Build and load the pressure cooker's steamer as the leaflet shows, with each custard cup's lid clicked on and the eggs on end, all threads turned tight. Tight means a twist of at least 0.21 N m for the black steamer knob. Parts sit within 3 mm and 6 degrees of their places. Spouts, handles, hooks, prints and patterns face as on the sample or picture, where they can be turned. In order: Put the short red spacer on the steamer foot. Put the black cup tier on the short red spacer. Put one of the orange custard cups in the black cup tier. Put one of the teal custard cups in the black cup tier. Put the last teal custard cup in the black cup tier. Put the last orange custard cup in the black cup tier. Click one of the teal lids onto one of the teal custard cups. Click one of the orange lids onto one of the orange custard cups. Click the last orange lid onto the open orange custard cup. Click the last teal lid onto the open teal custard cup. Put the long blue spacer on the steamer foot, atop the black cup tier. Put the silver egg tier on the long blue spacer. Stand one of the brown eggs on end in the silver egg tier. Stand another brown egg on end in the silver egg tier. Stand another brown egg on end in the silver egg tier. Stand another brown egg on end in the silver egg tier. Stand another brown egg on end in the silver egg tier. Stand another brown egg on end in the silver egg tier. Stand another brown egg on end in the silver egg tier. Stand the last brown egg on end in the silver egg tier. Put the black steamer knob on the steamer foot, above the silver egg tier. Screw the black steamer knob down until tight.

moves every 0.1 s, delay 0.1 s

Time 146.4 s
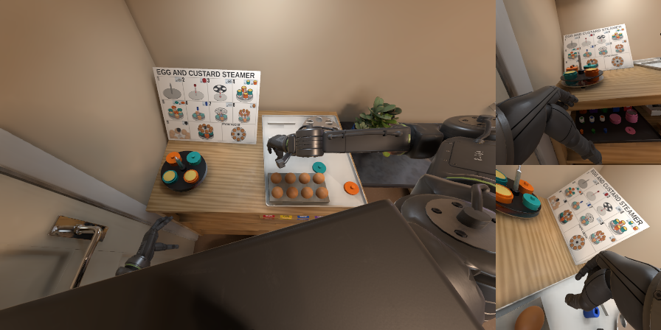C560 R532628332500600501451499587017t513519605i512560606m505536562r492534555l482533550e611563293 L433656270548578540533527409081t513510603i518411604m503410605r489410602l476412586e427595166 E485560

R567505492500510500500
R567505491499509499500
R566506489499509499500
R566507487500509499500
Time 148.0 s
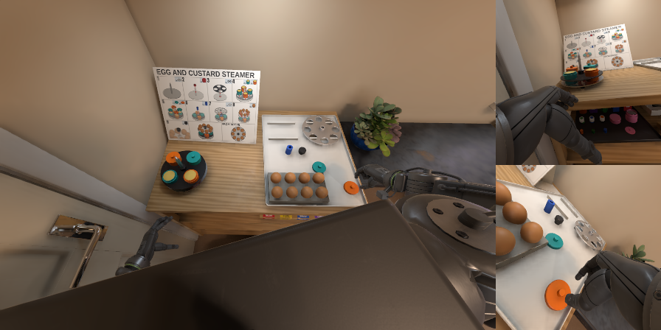C560 R603641312500600500484500599017t513519605i512560606m505536562r492534555l482533550e625541245 L433655270548578541533527409081t513510603i518411604m503410605r489410602l476412586e426595166 E485560

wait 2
R499500500
hold
R499501500
R499507499
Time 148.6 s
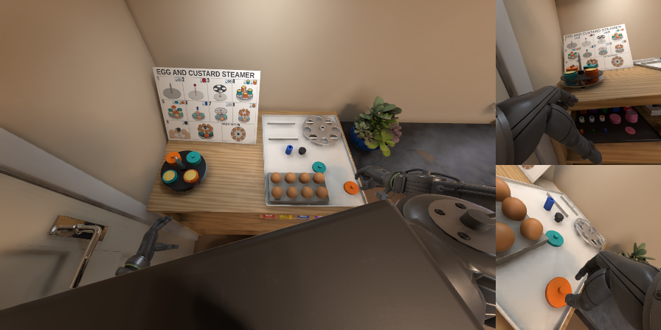C560 R604642312500600500484500599017t513519605i512560606m505536562r492534555l482533550e625541245 L433655270548578541533527409081t513510603i518411604m503410605r489410602l476412586e426595166 E485560

R498515498
R498520498
R499520498t500504500i500496500
R499516499t500506500i500494500
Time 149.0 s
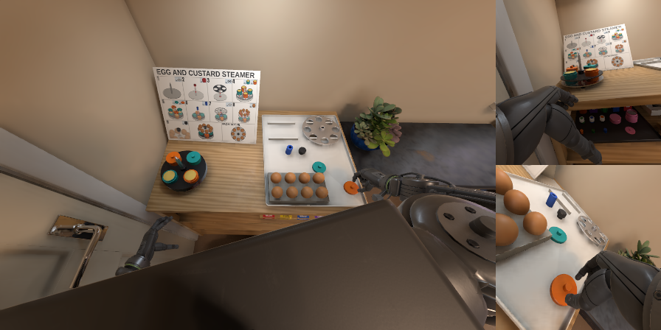C560 R604648311500600500484500599015t513520605i512559606m505536562r492534555l482533550e625547245 L433655270548578541533527409081t513510603i518411604m503410605r489410602l476412586e426595166 E485560

R499511500i500493500
Rt500505500i501493500
Rt500505500i501493500
Rt500505500i501493500
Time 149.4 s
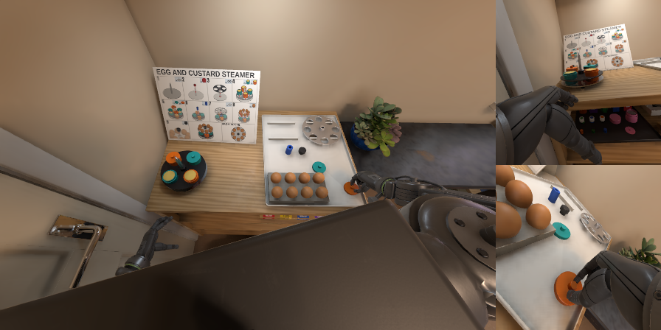C560 R603651311500600500484500599005t513526605i513551606m505536562r492534555l482533550e625549245 L433655270548578541533527409081t513510603i518411604m503410605r489410602l476412586e426595166 E485560

Rt500501500i501493500
Rt500504499i500495498
Rt501509497i501492496m500500499r500500499l500500499
Rt502515495i502489495m500500497r500500497l500500498
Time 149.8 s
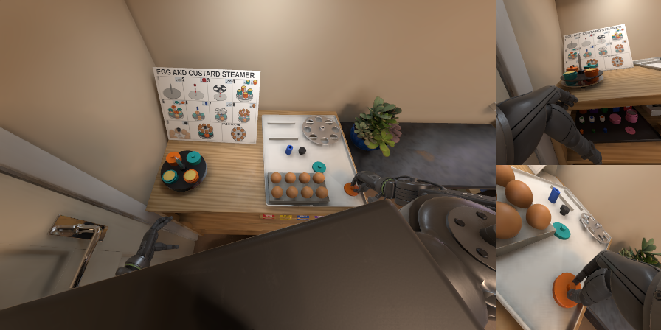C560 R603651311500600500484500599003t513527605i513548606m505536562r492534555l482533549e625549245 L433655270548578541533527409081t513510603i518411604m503410605r489410602l476412586e426595166 E485560

Rt501511497i501492497
Rt500506498i501494498m500500497r500500498l501500498
R498500500m500500497r500500498l501500498
Rr500500498l500501498
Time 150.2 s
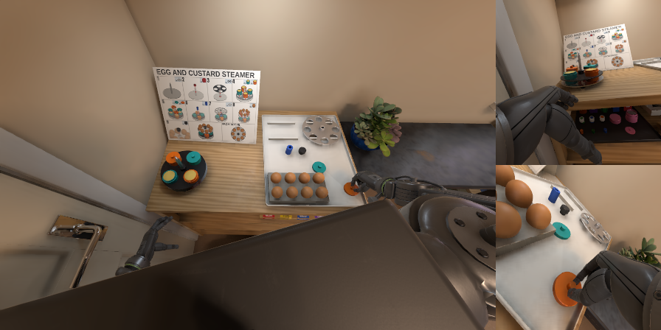C560 R603651311500600500484500599002t513527604i513548606m505536558r492534552l483533547e625549245 L433655270548578541533527409081t513510603i518411604m503410605r489410602l476412586e426595166 E485560

R498500500
hold
hold
hold
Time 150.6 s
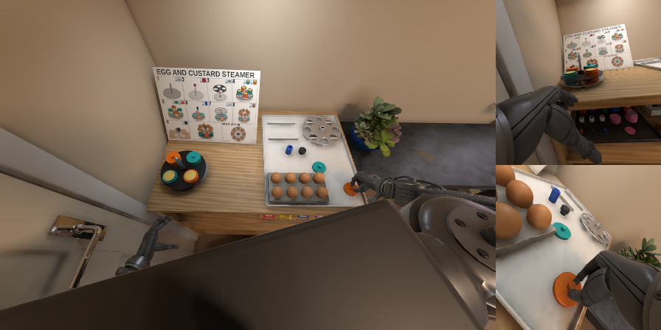C560 R603651311500600500484500599003t512527604i513548605m505536557r492534551l482534546e625550245 L433655270548578541533527409081t513510603i518411604m503410605r489410602l476412586e426595166 E485560

R498490501
R496479502501499500500
R487465505500496500500
R476458508500492500500
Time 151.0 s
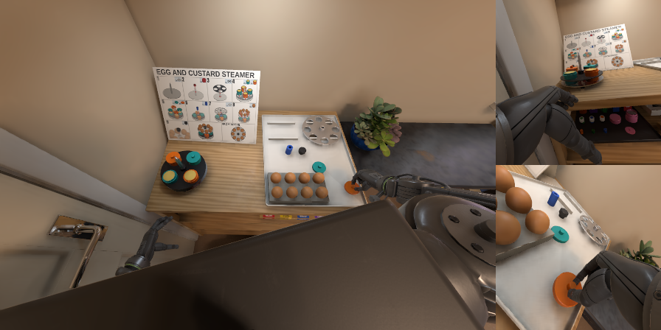C560 R601643312500600500482500598002t512527604i513548605m505536557r492534551l482534546e625544245 L433655270548578541533527409081t513510603i518411604m503410605r489410602l476412586e426595166 E485560

R460461514500486500500t501508498i501493498m500501499r500501499
R448468518500482500500t501509498i501492498m500501498l500501499
R440478520500480500500t501510497i501491497r500501498
R437485519500478500500t502511497i502489496m500500498l500501498
